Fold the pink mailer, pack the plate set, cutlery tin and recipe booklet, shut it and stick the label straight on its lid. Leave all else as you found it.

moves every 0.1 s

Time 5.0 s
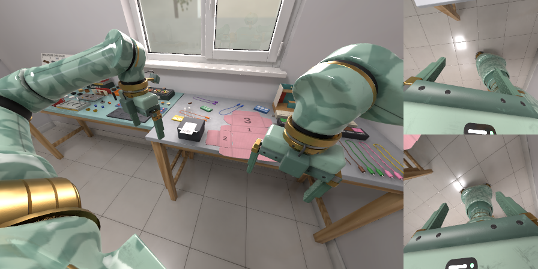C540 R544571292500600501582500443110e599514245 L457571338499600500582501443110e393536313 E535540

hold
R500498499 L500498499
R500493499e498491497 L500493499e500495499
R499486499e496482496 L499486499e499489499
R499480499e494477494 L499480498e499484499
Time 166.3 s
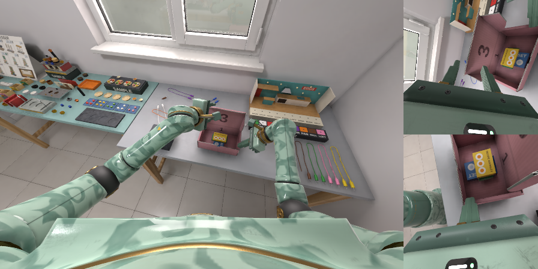C554 R549647337446583516526499597000e568611258 L513606356549555568486582444049e430599280 E500554

L504487511481501505500
L505490515482501505500
L506493518482500505500
L506496521482500504500
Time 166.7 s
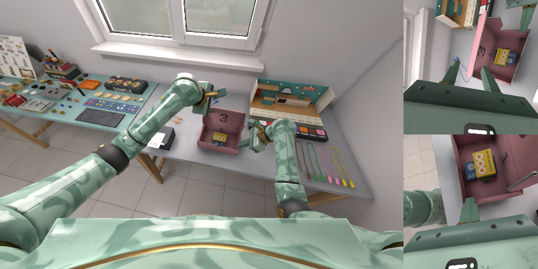C554 R549647337446583515526499597000e568611258 L514601361544574550481563425049e438588292 E500554

L507500523482500504500
L507504524482500505500
L507506523484500505500
L506508523485500504500
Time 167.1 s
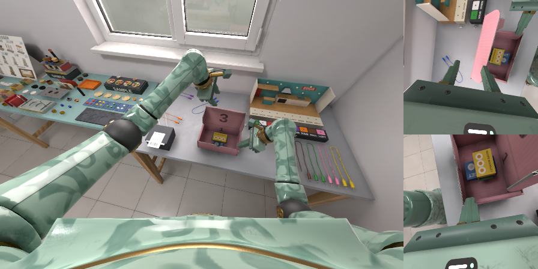C554 R549647337446583515526499597000e568611258 L517602371539587529477540411049e451573302 E500554

L505509520487500503500
L503506511493500502500
hold
hold
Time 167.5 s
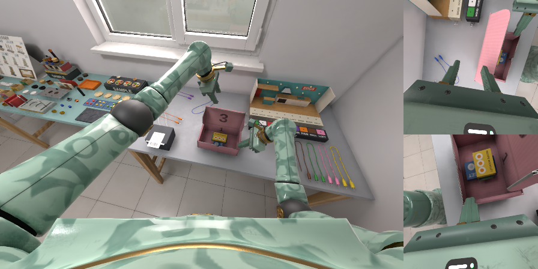C554 R549647337446583515526499597000e568611258 L518604375537591518476528407049e460562305 E500554

hold
hold
L501501502
L501501503
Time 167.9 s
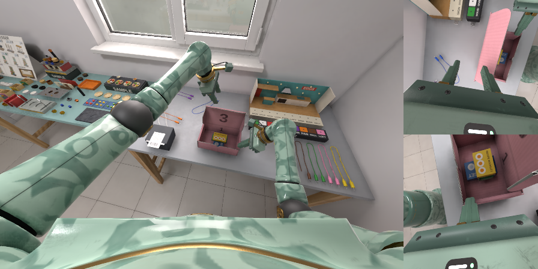C554 R549647337446583515526499596000e568611258 L518604376537591519476529407049e460562305 E500554

L501501503
hold
hold
L500503500499500500500
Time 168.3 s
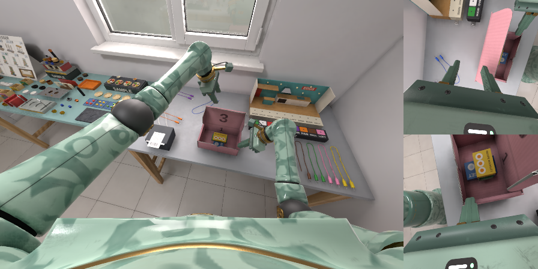C554 R549647337446583515526499597000e568611258 L518604376537591519476529407049e460561305 E500554

R500509499 L497517495498500500500
R500508499 L495532489498499501500
L495539489498499501500
L496539491499500500488
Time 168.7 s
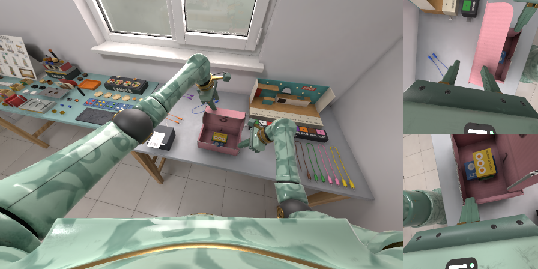C554 R549647337447583515526499597000e568611258 L517614372536592517477526406049e458568303 E500554

L494530484503500500500
L491522474507500499497
L491518471512500497500
L491518474515500496500
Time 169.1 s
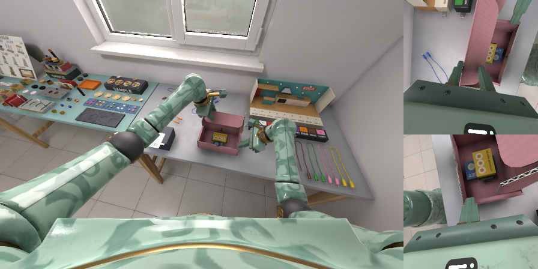C554 R549647337447583515526499597000e568611258 L514623363538589526477536409035e447584295 E500554

L492520477517500496500
L493521479517500496496
L494522481518500496500
L495523483518500495497
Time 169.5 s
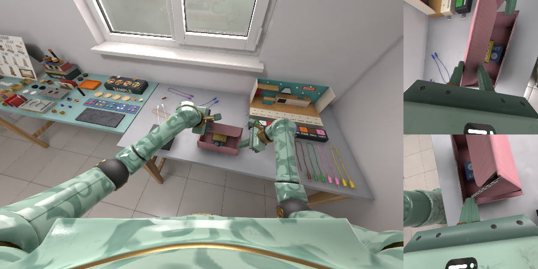C554 R549647337447583515526499597000e568611258 L512630353543577546480559421032e435599281 E500554

L495526485516500496500
L496527488512500497500
L496526488
L497520491499500500503
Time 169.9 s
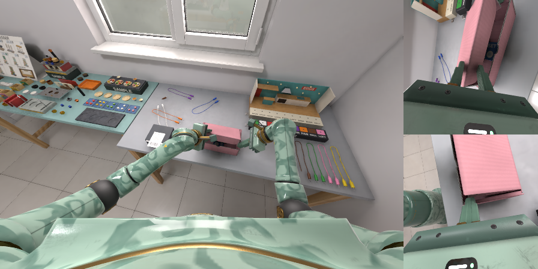C554 R549647337447583515526499597000e568611258 L510639347547566559483572433030e429606269 E500554

L498511496491499502500
L499506497485500504505
L500502499483500505500
L500502499482500505500
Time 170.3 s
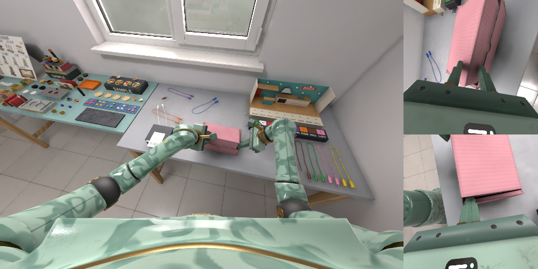C554 R549647337447583515526499597000e568611258 L509642345544576547481559422036e431604273 E500554

L500502499481500505503
R500504499 L500502498481501505506
R504494497e500501499 L500502498482501505500
R511482494e505500498 L500502498483500504500
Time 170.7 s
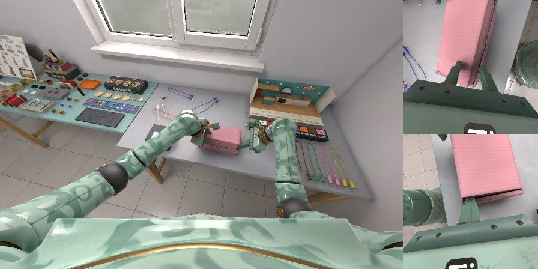C554 R550646336447584514526500597000e568611257 L509643343538589525477535409042e436599281 E500554

R520470491e515499498 L499509497486500503503
R525468489 L499518495490500503500
R517480492 L499522496493500502500
R507492497 L500518498496500501500
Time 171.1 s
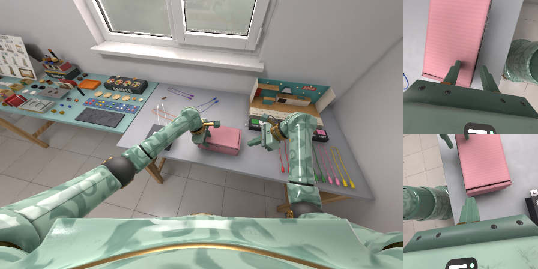C554 R558635332448584515526499596000e575611256 L509648342535593510476519405045e441596284 E500554

L500511499498500501500
hold
hold
hold
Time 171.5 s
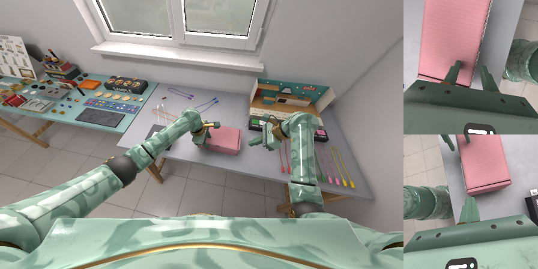C554 R558635332447584514526500597000e576611256 L509650342534593510476519405046e442596284 E500554

hold
R494498515503500494500 L497491498
R487497530506501488500 L493477498
R483495536508501486500 L481468499500500500500
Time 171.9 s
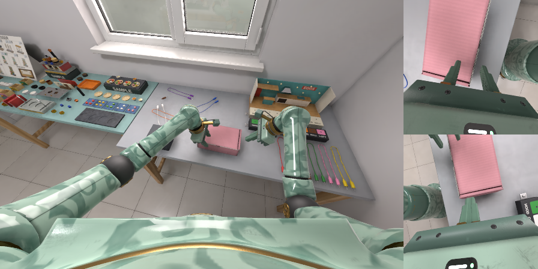C554 R555634340456588519526492596000e573610260 L507644342534594509476518405045e440596284 E500554

R483495535508501486500e480493521 L469469496503500500497e471502495
R484494535509501485500 L462477492508498500500
R485495533508501486500 L459487490513497501496
R491497521505501491500 L457492489515496501500
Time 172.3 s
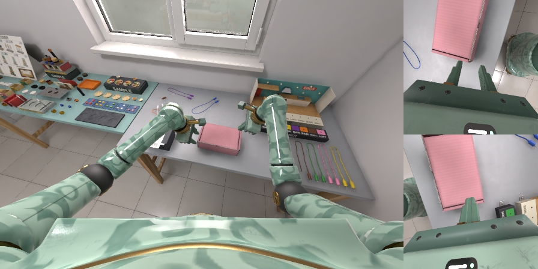C554 R549632354474592529524477594000e566606269 L491636339533592523479531407038e425598279 E500554

R496498508 L458493488516496501497
R499499501501500499500 L458493487517496502500
L458493487517495502497
L458493488517495501500
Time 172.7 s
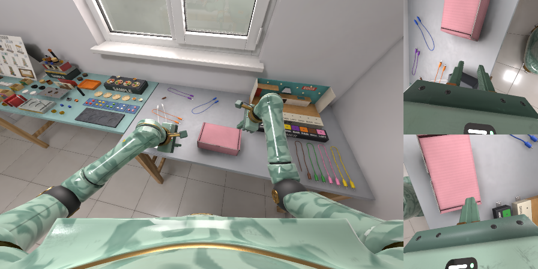C554 R548632355476592530524476594000e566606271 L473633333528584546484552416032e407600264 E500554

L458494488517496501496
L458494488517496502500
L458493488517496502497
L458493488517495501500
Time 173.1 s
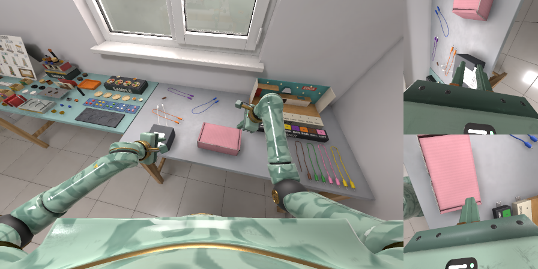C554 R548632355476592530524476594000e566606270 L456630328524571567487570430025e391595247 E500554

L457494488517495501496e473481455
L458494488517495502500e478480455
L461494488516496502500e483481459
L475496492510498501500e491488474
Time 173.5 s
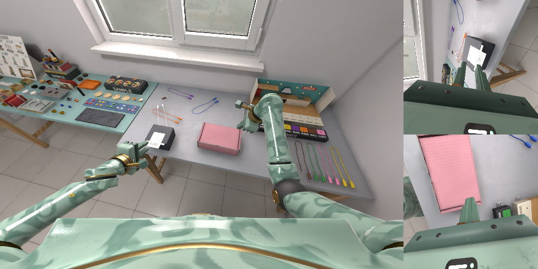C554 R548632355476592530524476594000e566606271 L440627323519554582488584447021e381587229 E500554

hold
L499500501
hold
hold
